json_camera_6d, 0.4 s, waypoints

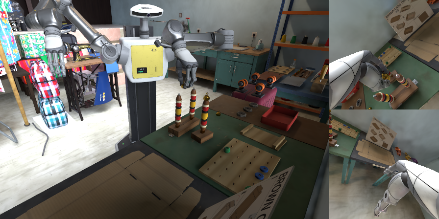R -448 -174 847, -1 89 45, 35 42 -84, 104, tips 9 -10 133, 25 112 135, 7 113 135, -11 113 131. L 85 -110 830, -1 89 45, -60 -36 72, 17, tips 16 -34 134, 26 -66 136, 7 -67 135, -11 -47 60. Base. Camera 1305, 1 -90 -44
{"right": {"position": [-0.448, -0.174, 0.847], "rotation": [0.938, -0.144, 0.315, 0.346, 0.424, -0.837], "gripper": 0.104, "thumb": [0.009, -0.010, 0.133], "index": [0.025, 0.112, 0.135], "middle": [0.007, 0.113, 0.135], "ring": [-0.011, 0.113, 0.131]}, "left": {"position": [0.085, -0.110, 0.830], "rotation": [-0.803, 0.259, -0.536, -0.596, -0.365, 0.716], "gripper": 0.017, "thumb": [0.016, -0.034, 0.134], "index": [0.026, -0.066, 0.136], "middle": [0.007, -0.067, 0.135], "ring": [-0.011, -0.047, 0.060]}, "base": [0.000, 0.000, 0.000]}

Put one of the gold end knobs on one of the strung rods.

{"right": {"position": [-0.448, -0.174, 0.847], "rotation": [0.938, -0.145, 0.315, 0.347, 0.425, -0.836], "gripper": 0.104, "thumb": [0.009, -0.010, 0.133], "index": [0.025, 0.112, 0.135], "middle": [0.007, 0.113, 0.135], "ring": [-0.011, 0.113, 0.131]}, "left": {"position": [0.082, -0.104, 0.828], "rotation": [-0.778, 0.276, -0.565, -0.628, -0.354, 0.693], "gripper": 0.002, "thumb": [0.015, -0.047, 0.131], "index": [0.025, -0.059, 0.134], "middle": [0.007, -0.062, 0.133], "ring": [-0.011, -0.046, 0.061]}, "base": [0.000, 0.000, 0.000]}
